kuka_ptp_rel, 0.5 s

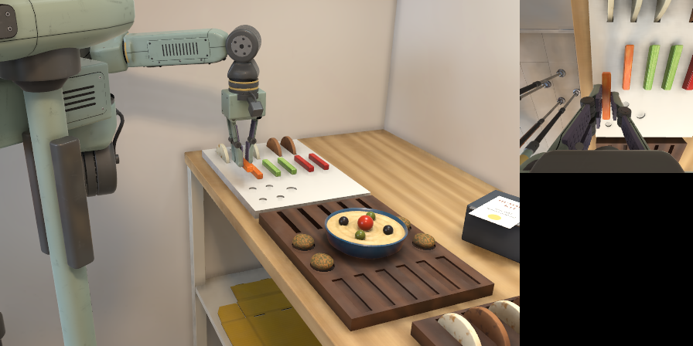R joints -60 104 77 116 72 95 63, 646 -4 80, 0 0 -100, 85 -52 0, 14. Torso joints 619. Base. Camera -270 -729 517, 74 55 -38, 60 -80 2

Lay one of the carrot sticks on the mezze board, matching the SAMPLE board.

PTP_REL {A1 10.51, A2 4.28, A3 -2.11, A4 7.56, A5 -5.14, A6 -3.37, A7 -18.46}
GRIP(12.2)
